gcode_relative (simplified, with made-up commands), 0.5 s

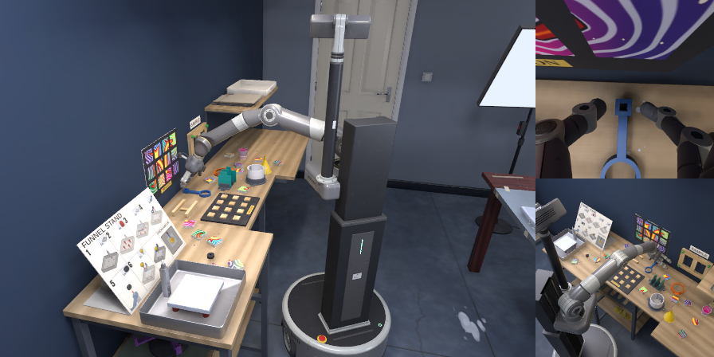R 511 731 66, 23 40 -88, 87 -49 0, 45, tips 0 -37 176, 30 123 158, 0 31 178, -30 123 158. Base. Camera -1352 805 951, 87 -26 -43, -28 -96 1

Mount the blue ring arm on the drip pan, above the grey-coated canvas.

G91 G1 X-0.9 Y-0.2 Z-35.8 A0.1 B0.0 C0.3 S45.9
M100 (index) 0.0 1.4 -0.1
M100 (middle) 0.0 3.1 0.0
M100 (ring) 0.0 1.1 -0.2
